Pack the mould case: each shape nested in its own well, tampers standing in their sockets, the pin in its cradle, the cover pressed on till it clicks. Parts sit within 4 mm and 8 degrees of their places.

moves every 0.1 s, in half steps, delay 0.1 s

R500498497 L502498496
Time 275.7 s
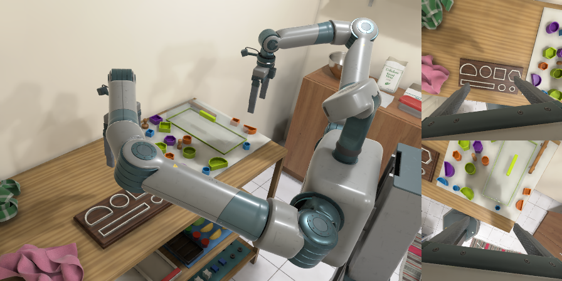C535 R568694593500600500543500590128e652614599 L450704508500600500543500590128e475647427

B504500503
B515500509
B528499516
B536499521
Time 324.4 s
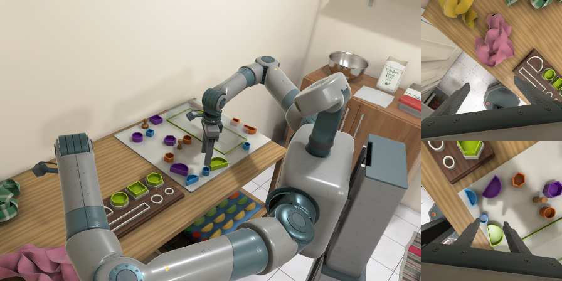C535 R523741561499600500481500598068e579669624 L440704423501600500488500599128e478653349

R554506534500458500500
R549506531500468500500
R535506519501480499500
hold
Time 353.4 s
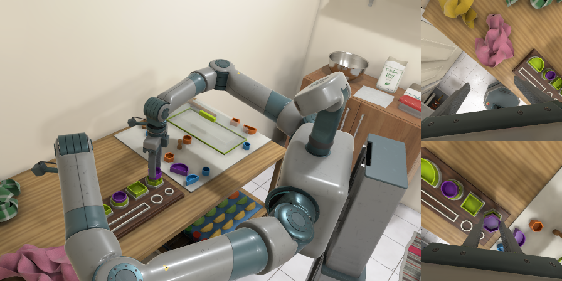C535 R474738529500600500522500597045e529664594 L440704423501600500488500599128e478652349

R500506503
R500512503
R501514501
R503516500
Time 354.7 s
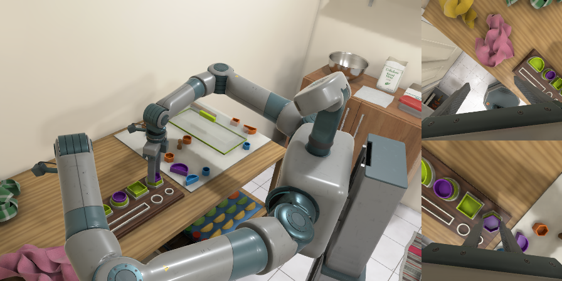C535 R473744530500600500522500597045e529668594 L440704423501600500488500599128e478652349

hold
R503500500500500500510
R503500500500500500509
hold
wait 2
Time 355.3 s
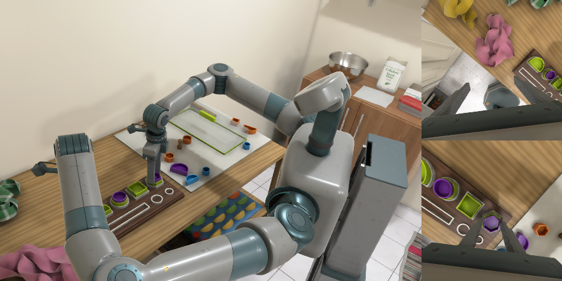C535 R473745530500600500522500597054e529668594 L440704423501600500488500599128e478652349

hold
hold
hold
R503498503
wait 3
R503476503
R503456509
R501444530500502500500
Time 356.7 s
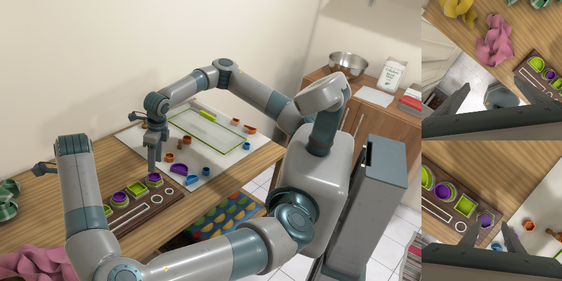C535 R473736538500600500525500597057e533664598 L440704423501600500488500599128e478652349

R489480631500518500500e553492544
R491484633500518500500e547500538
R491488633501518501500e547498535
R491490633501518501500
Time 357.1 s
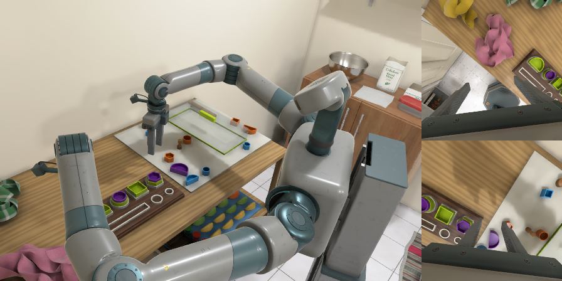C535 R471732559500600500535500594057e542662606 L440704423501600500488500599128e478652349

R489490634501518501500
R489492634501518501500
R489494634501518501500
R491496633500518500500
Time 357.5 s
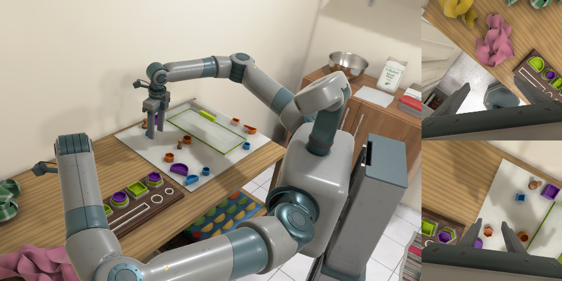C535 R469731582500600499545501589057e549663611 L440704423501600500488500599128e478652349

R491496633501518499500e506502503
R489496631503518500500e499500499
R489496631503518500500e487500493
R489500631501518501500
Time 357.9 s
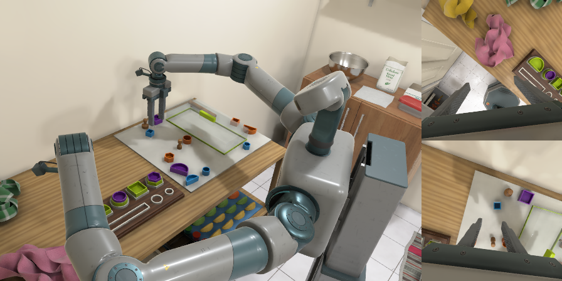C535 R467730605500600499554501584057e552663612 L440704423501600500488500599128e478652349

R489504631501518501500
R488510624501518501500
R491516613503518500500
R493528586504516502500
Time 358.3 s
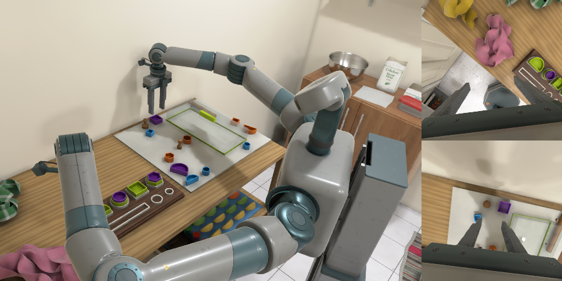C535 R465731627500600499563501578057e548665611 L440704423501600500488500599128e478652349

R496540556504512502500
R498550530
R500554511
R501540501
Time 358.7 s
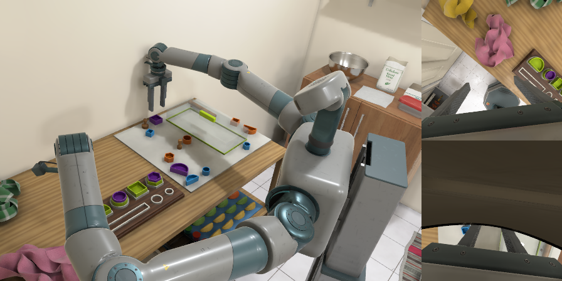C535 R464737639500600499569501573057e543669607 L440704423501600500488500599128e478652349

hold
hold
hold
hold
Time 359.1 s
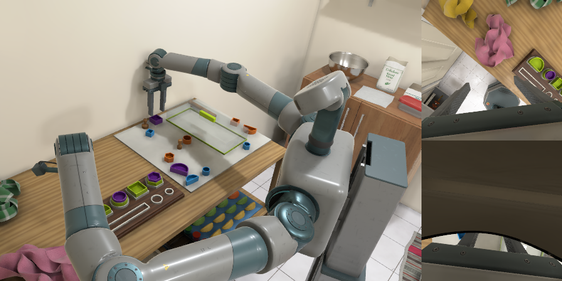C535 R463742640500600500569500572057e543672607 L440704423501600500488500599128e478652349

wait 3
R503496497
hold
R503498497
hold
hold
R501508499500502500500
R501520499
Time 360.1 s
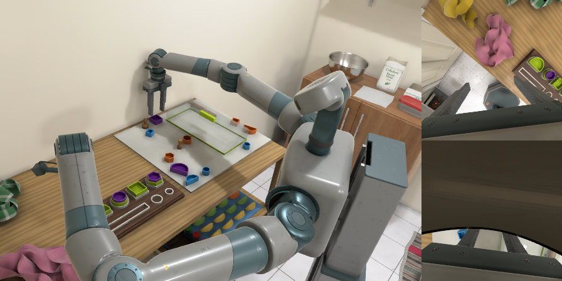C535 R463742640500600500569500572057e543672607 L440704423501600500488500599128e478652349

R501530499
R501532499
R501528499e490512490
R501522499
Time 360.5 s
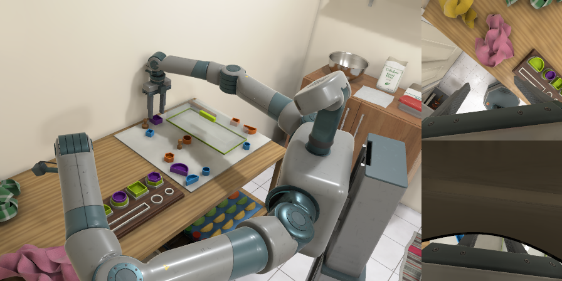C535 R463747640500600500570500572057e542675607 L440704423501600500488500599128e478652349

R504514499
R504508499
hold
hold
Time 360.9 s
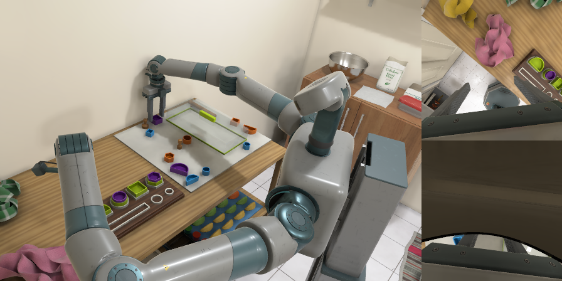C535 R463750640500600500570500572057e542675606 L440704423501600500488500599128e478652349

R501498499500500500460
R501498499500500500460
R503498497500500500460
R503498497500500500490
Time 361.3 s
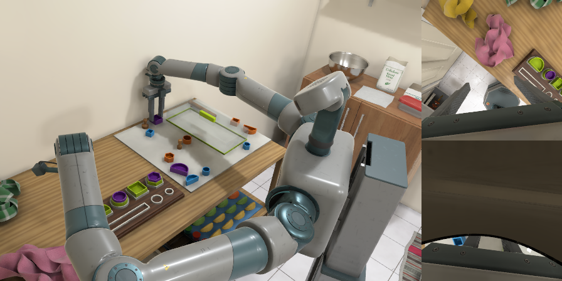C535 R463750640500600500570500572043e542676606 L440704423501600500488500599128e478652349

R504498499500500500490
R503498500500500500490
hold
hold
hold
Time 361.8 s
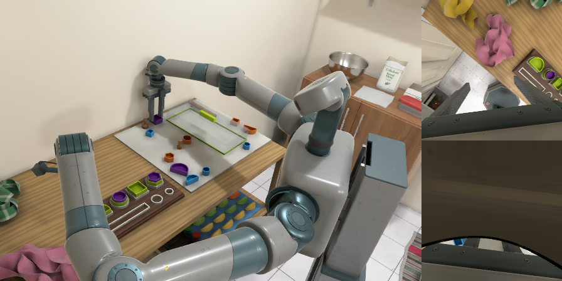C535 R463751640500600500570500572043e542676606 L440704423501600500488500599128e478652349

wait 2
R503470497
R503442492
R503412477
R504402458
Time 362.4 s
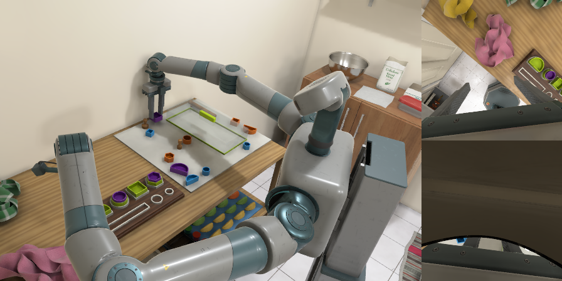C535 R463745639500600500570500572043e542674607 L440704424501600500488500599128e478652349

R502410429e517452509
R501430402e520460509
R500458378e514470506
R501480367
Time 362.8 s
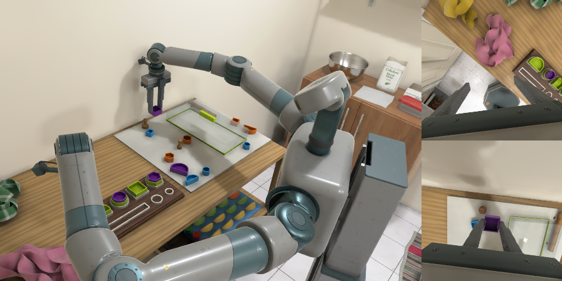C535 R463731627500600501570500572043e547665609 L440704423501600500488500599128e478652349

R501492361497498500500
R500498357
R500500357
R498500356e469498479
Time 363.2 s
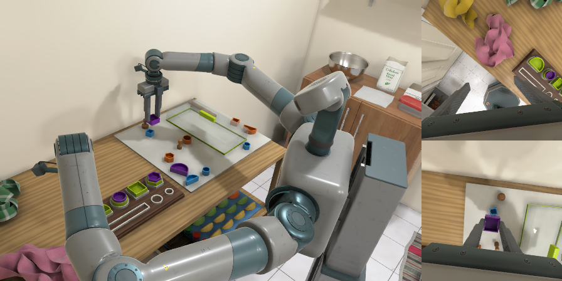C535 R462729604499600501569500572043e548663610 L440704423501600500488500599128e478652349

R500502357e465496475
R498500358e460492469
R500502357e456496465
R500500360e452496461
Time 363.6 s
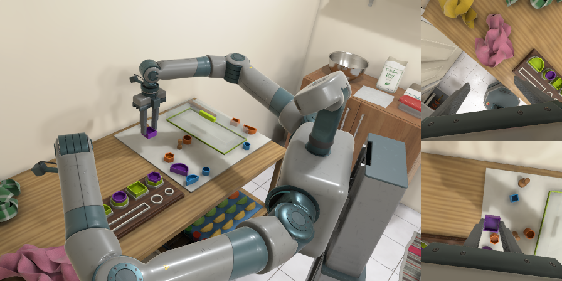C535 R462730580500600501569500572043e544662607 L440704423501600500488500599128e478652349

R500500360e446498455
R498500361e445498450
R500504360499498499500e442500445
R500506360
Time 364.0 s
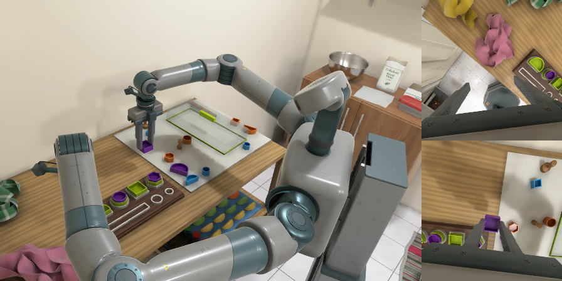C535 R461730556500600501569500572043e536661600 L440704423501600500488500599128e478652349

R500508360
R499510363499498501500
R501516367
R501522376e447510429
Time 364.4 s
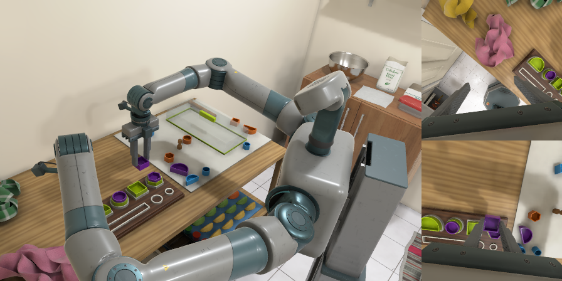C535 R460732532500600500568499573043e525661589 L440704423501600500488500599128e478652349

R501528402
R500532431
R501524463
hold
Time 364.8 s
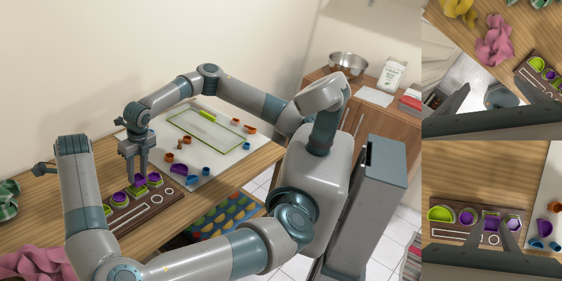C535 R460737516500600500568500573043e518663579 L440704423501600500488500599128e478652349

hold
hold
hold
hold
hold
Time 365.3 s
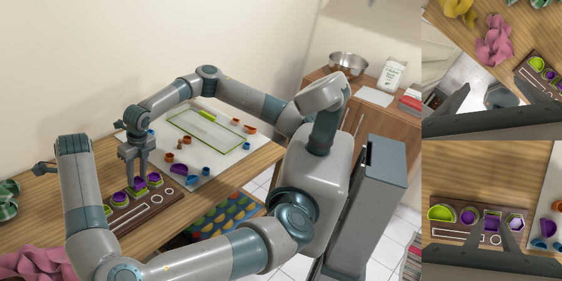C535 R460738515500600500568500573043e517664578 L440704423501600500488500599128e478652349

R503498503
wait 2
R503502503
R504506502
R504512502
R503514500
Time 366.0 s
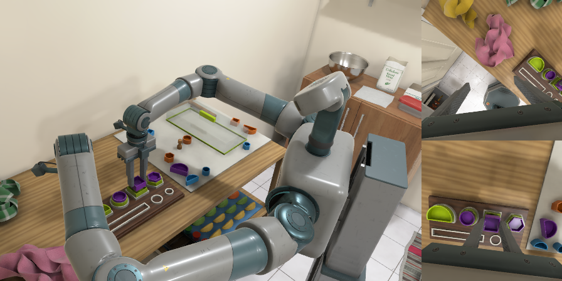C535 R460739515500600500568500573043e517664578 L440704423501600500488500599128e478652349

R501516501
R501516501
R501516501
R503516500
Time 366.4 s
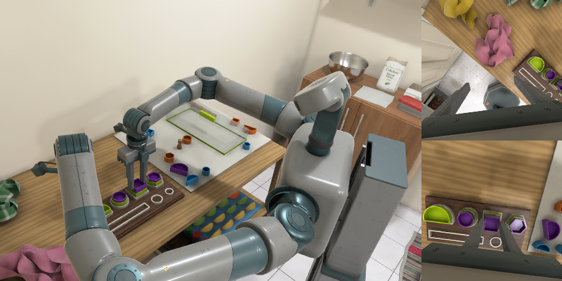C535 R460742515500600500568500573043e517666578 L440704423501600500488500599128e478652349

R503514500
R503510500
hold
hold
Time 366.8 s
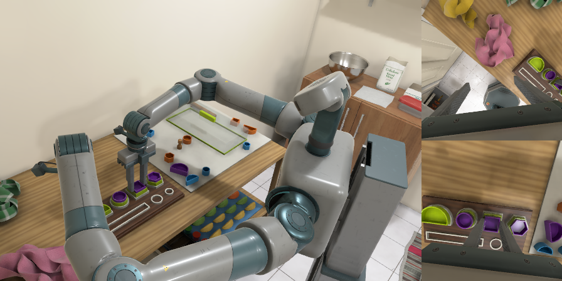C535 R460745515500600500568500573043e516668578 L440704423501600500488500599128e478652349

hold
R504500502500500500510
R504500502500500500509
hold
R501498501
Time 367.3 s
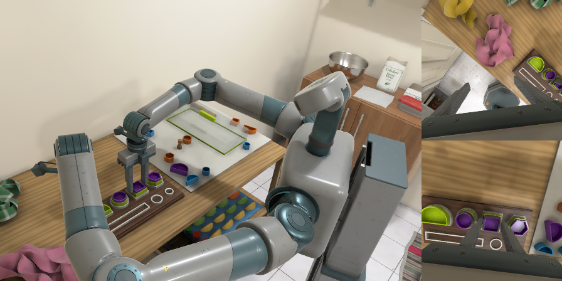C535 R460745515500600500568500573052e516668578 L440704423501600500488500599128e478652349

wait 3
R504476502
R507456504500498500500
R519446517500494500500
R536456535500490500508e527474538
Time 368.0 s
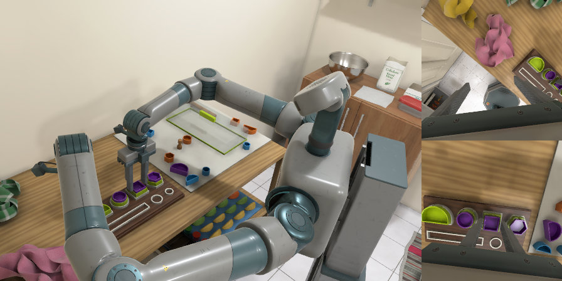C535 R460742515500600500568500574052e517667578 L440704423501600500488500599128e478652349

R558472561500484500500e546482563
R576488580500478500500e562488579
R588502590500474500500
R591510593500474500500
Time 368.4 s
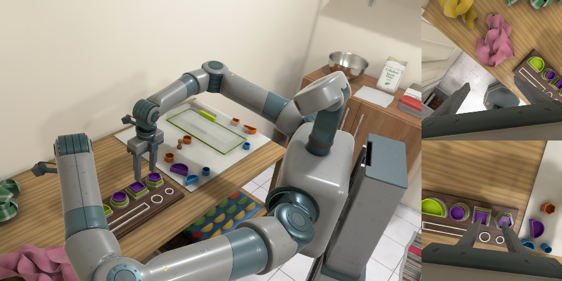C535 R468736523499600500561500579060e524663588 L440704423501600500488500599128e478652349

R592516594500474500500
R591518593500474497500
R590520592500474497500
R584518586500474497500
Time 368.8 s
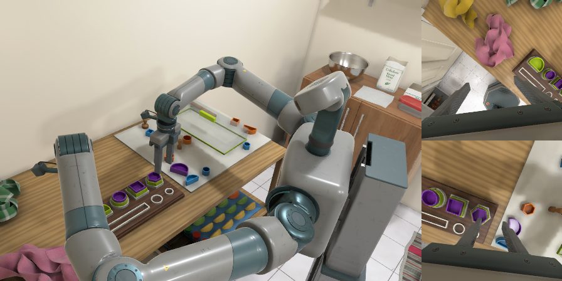C535 R483739539499600500548501588060e539664604 L440704423501600500488500599128e478652349

R572518573501478499500e579510554
R555514555501482499500e563504540
R533508532
hold
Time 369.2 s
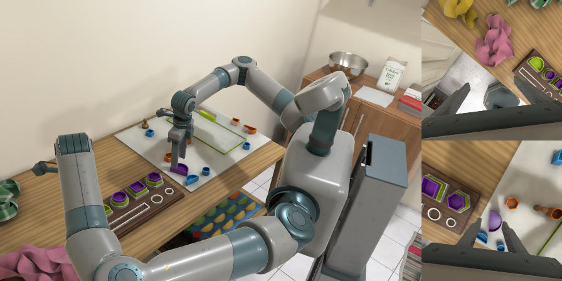C535 R495742552499600500536500593060e554666614 L440704423501600500488500599128e478652349

R507498504500498500500
hold
R503498500
hold
